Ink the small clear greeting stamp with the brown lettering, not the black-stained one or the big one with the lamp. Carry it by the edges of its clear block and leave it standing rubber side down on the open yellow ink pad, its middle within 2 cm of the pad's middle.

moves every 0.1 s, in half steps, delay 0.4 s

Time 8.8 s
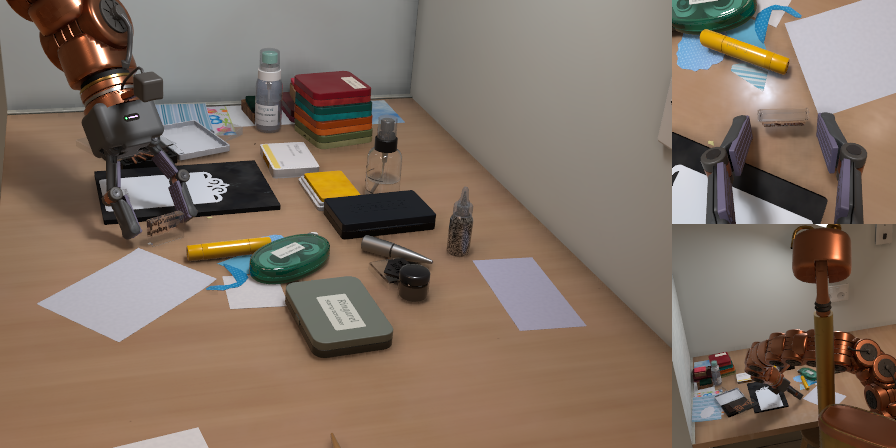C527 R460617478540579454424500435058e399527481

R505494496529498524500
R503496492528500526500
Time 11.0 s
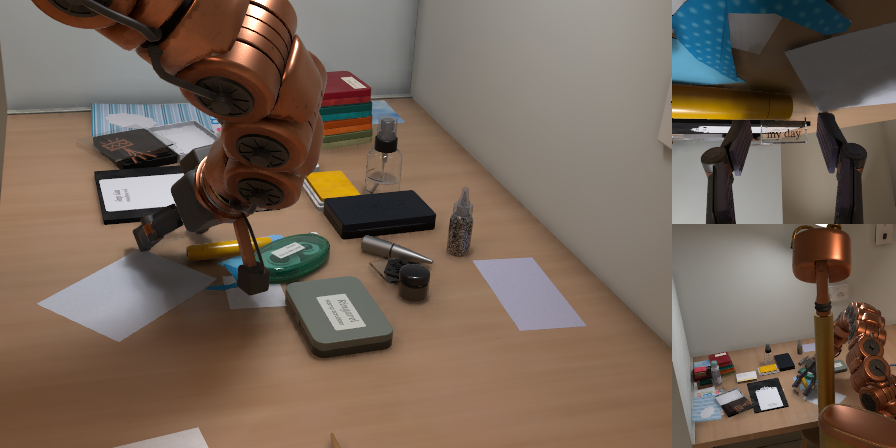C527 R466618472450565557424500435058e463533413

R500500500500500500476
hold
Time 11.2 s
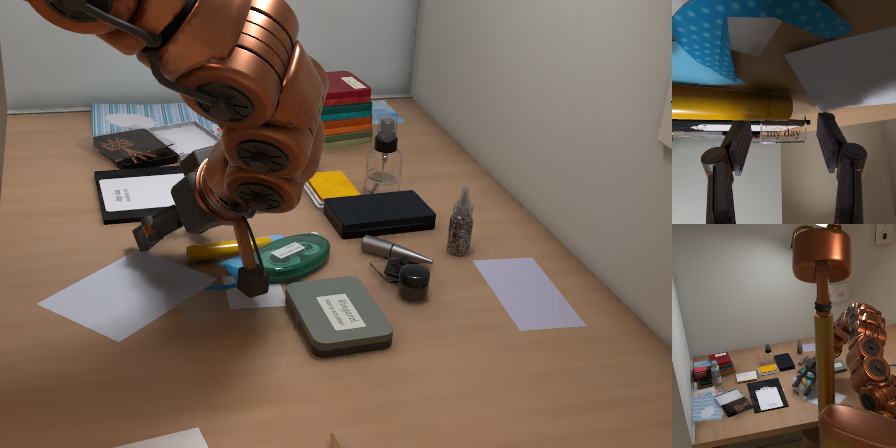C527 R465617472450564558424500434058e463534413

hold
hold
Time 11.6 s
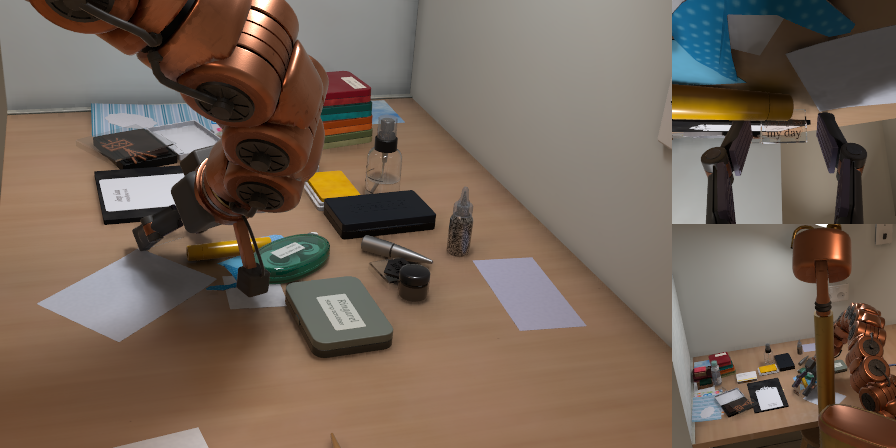C527 R465617472450565558425500434057e463534413

hold
R498500499500500500492
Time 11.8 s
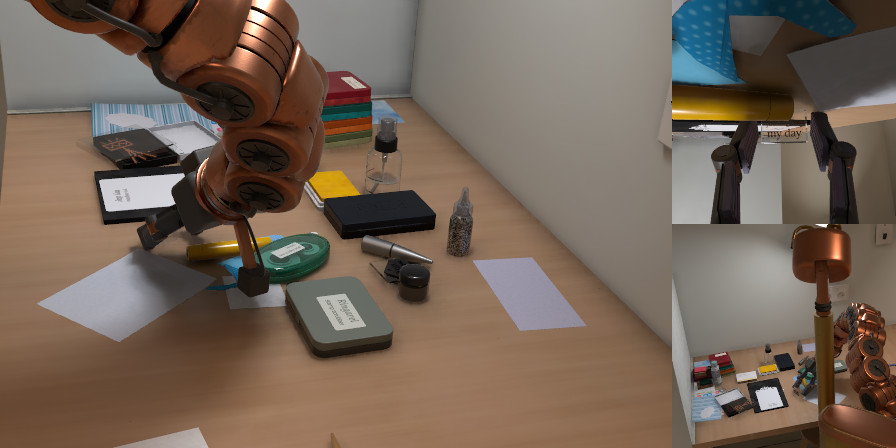C527 R465617473450565558425500434043e463534413

R500498500
R500488503497494488500
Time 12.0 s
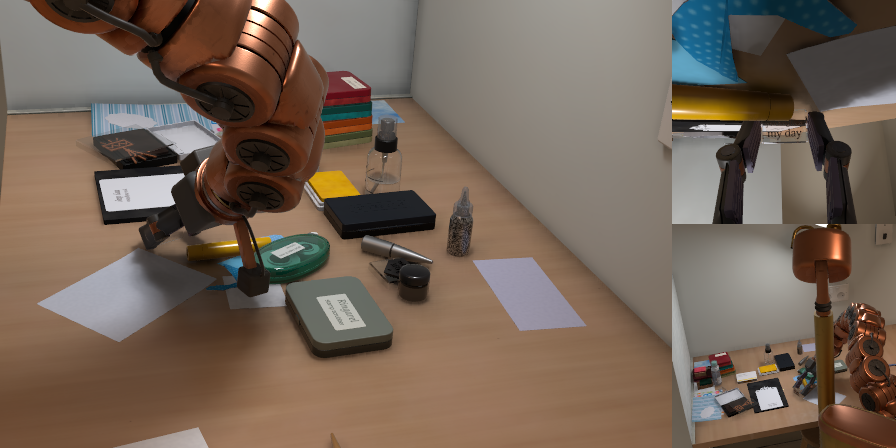C527 R465617473450565558425500434041e463534413

R504478505493488472500
R508472509492484467500
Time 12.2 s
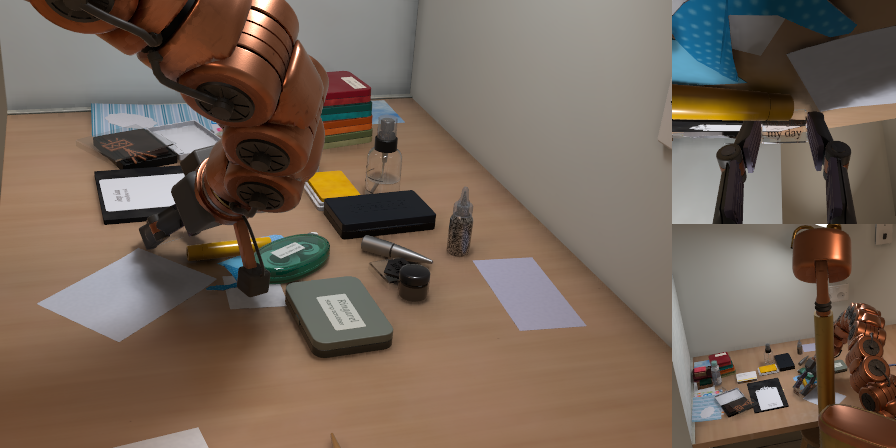C527 R465617473450565558425500434041e463534413

R516474512491484466500
R517478518491486466500
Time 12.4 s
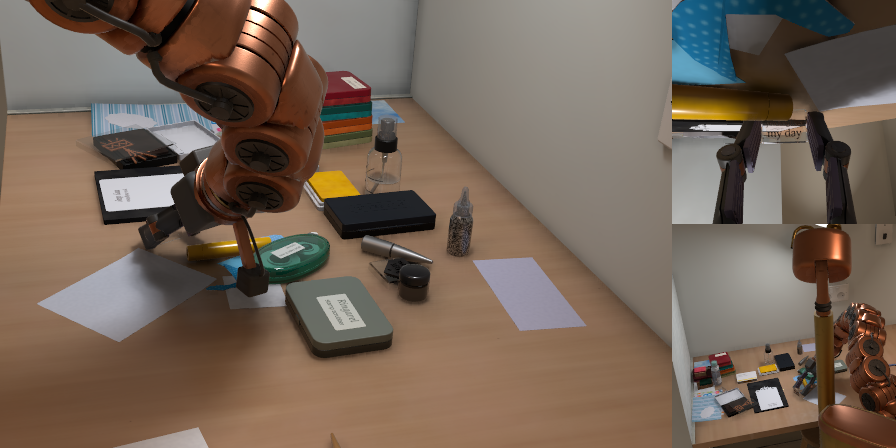C527 R465617472450565558425500434041e463534413

R522478521492486464500
R525478524494486465500
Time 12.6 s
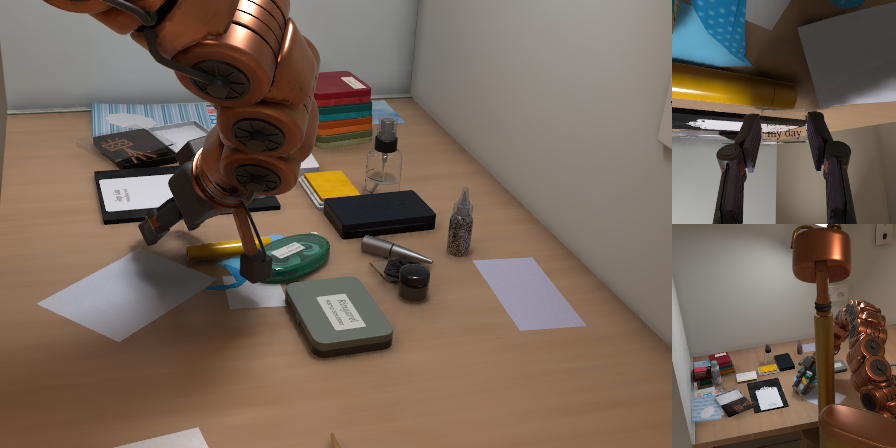C527 R465615473454570554428506431041e461529414

R531480526491486466500
R531482528491486466500
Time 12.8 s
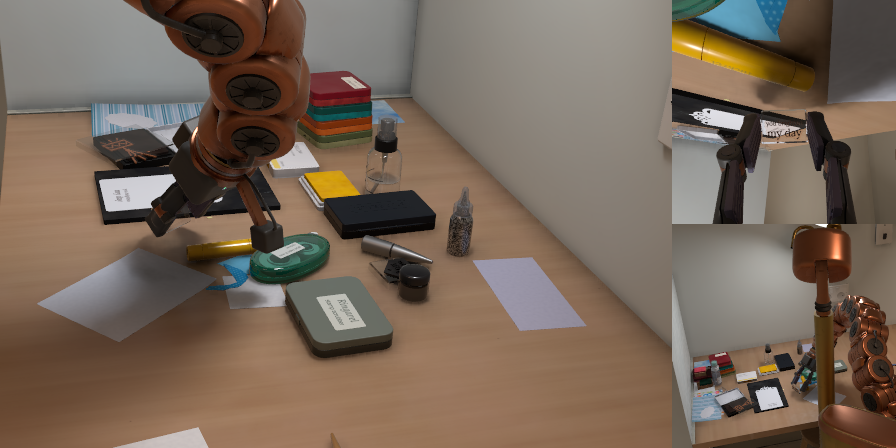C527 R467613474460577549433512427041e458523417

R535484534489486464500
R538484533489488464500
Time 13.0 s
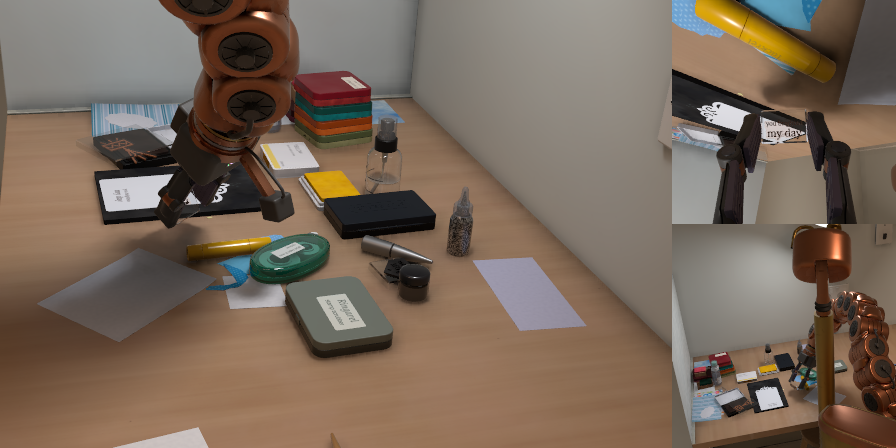C527 R469610477467583545439518423041e455517421

R539486534489486464500
R542488537491486466500
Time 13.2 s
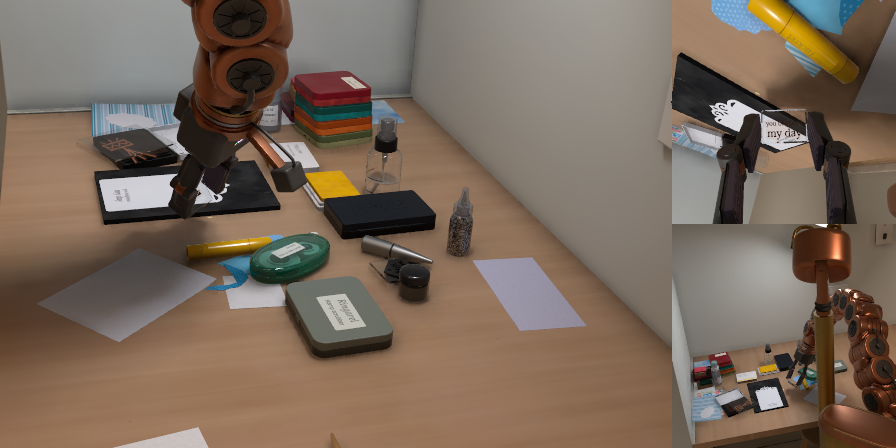C527 R472608479476588541446522419041e452513426

R543490540489486464500
R541492538488486466500
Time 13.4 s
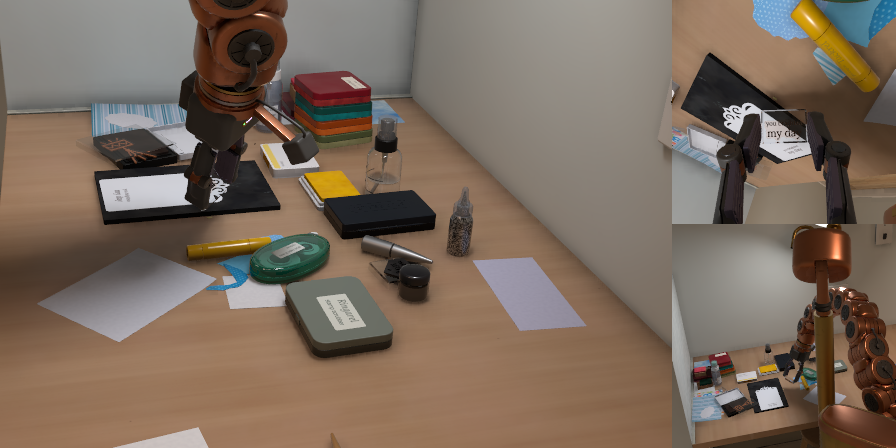C527 R476607483485592536453525415041e449510431

R541496538488486466500
R542500537488486466500
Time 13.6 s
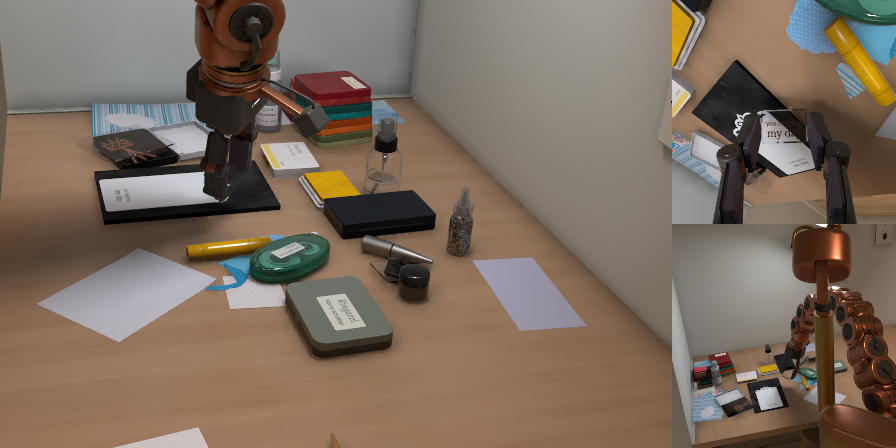C527 R480606486495595532461527412041e446508437

R541502536485486466500
R541504536485486466500
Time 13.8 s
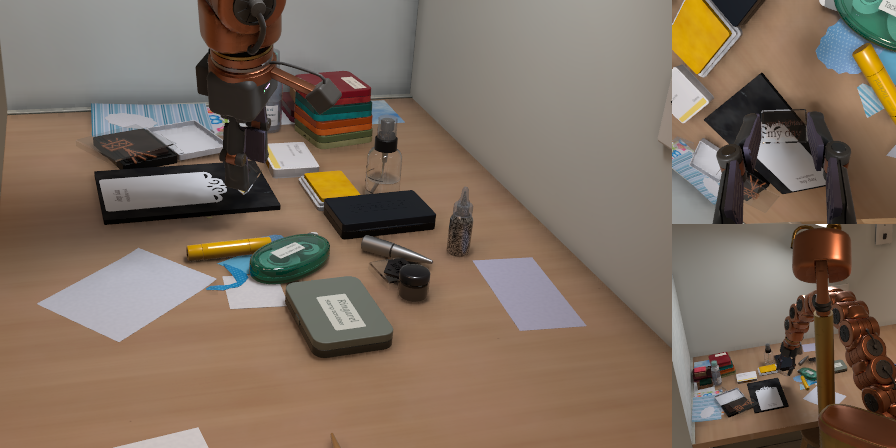C527 R485604490505596528469528409041e444508443

R540506537487486468500
R536508532487484468500
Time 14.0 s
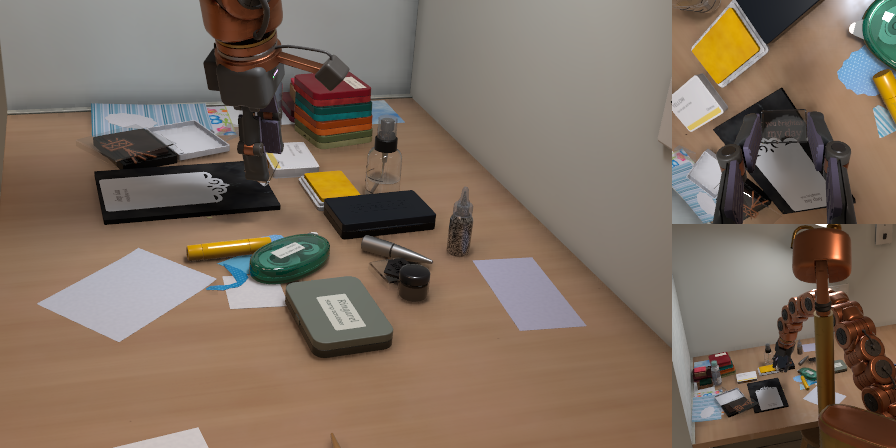C527 R489604495515596524477527406041e441508450

R531512528485484466500
R528516526485484466500
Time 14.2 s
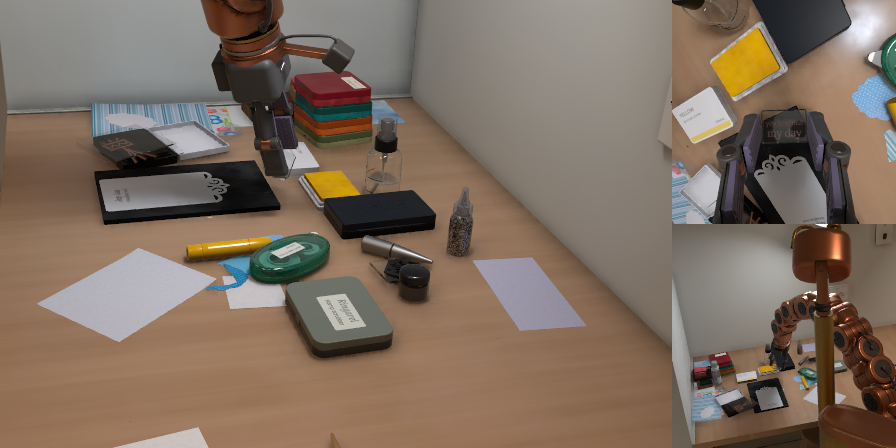C527 R494604498525595520485524404041e439510456

R523518522486484469500
R518524516486482469500
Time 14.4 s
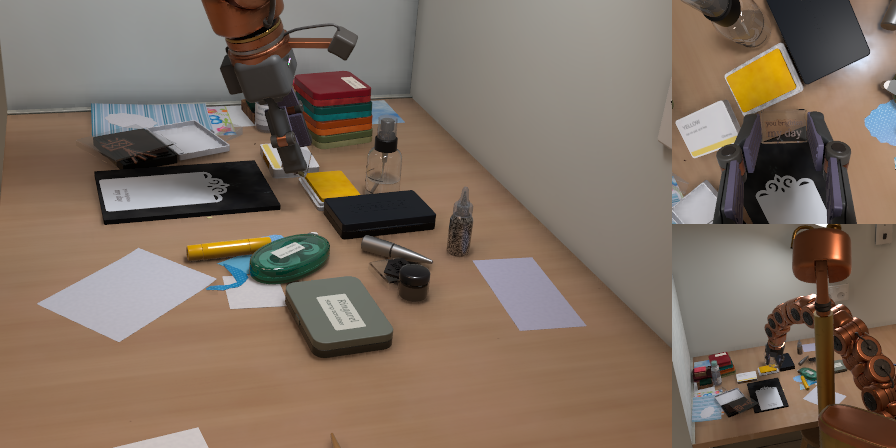C527 R498605503535592516493520402041e437513461

R514526511486484472500
R505518506492490481500
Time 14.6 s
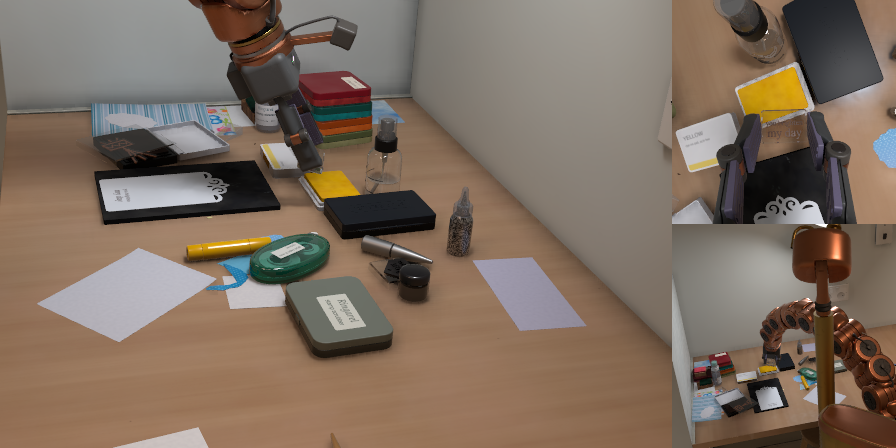C527 R501605506544589514501514401041e434516466

R502506501
hold
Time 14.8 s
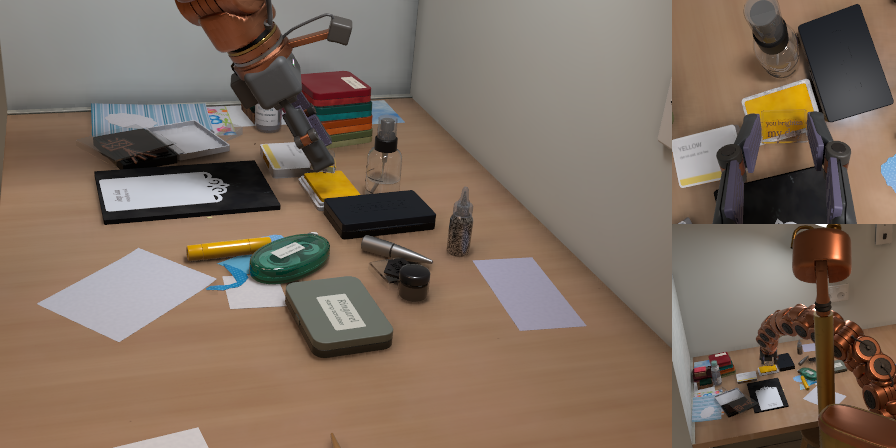C527 R504607509553584512509508401041e431521470

R501500498500500500500
hold
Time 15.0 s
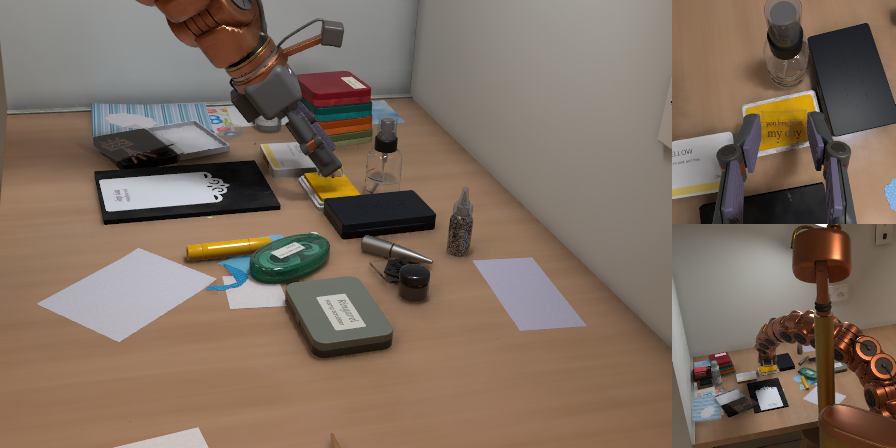C527 R505610510561579511515502401041e429526472

R500504497
R500510497
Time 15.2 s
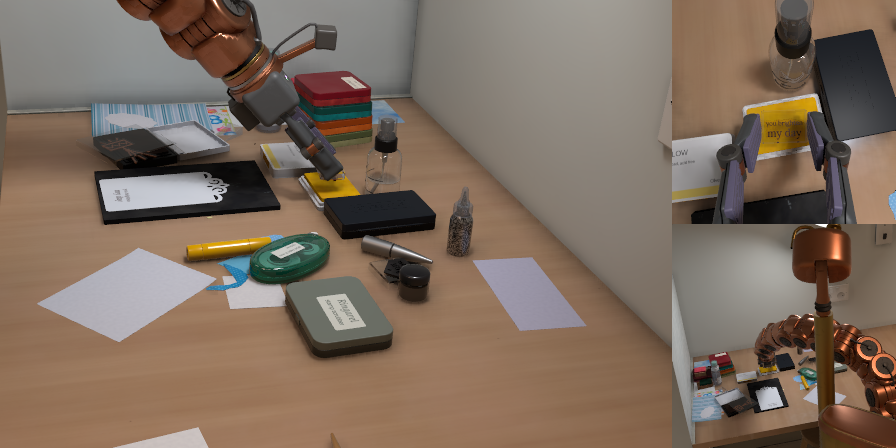C527 R505611511563577511517500401041e427528472

R500514500
R500512500e505502506
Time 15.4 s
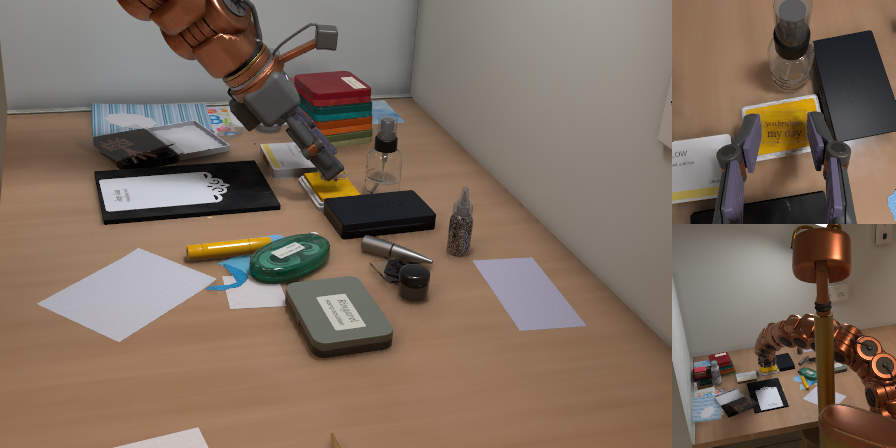C527 R506611511563576511517500401041e427528472

R500510500e504500505
R497510500e504506505
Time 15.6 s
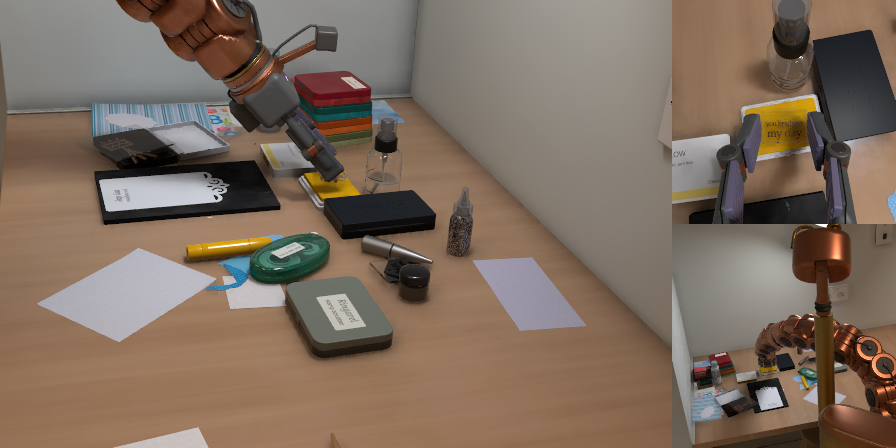C527 R506611510563577511517500401041e427528472

R500508500e500508500
hold
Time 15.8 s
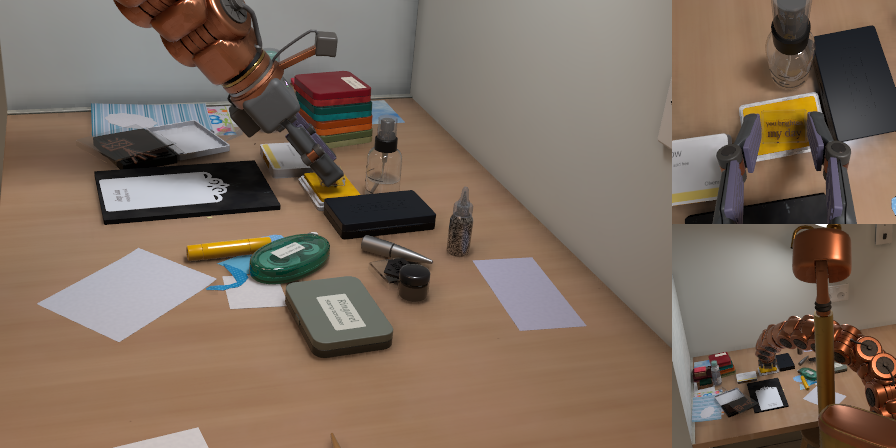C527 R506613510563577511517500401041e428529472

hold
hold
